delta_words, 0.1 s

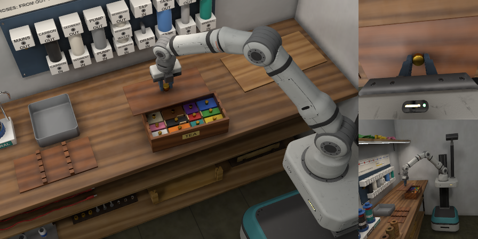R -92 1296 1201, -4 99 10, 94 1 34, 27. Base. Camera 1463, -2 78 62, 100 3 0

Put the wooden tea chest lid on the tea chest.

R right 41 down 1 near 45 cw 2 tipright 1 close 14 B500500500
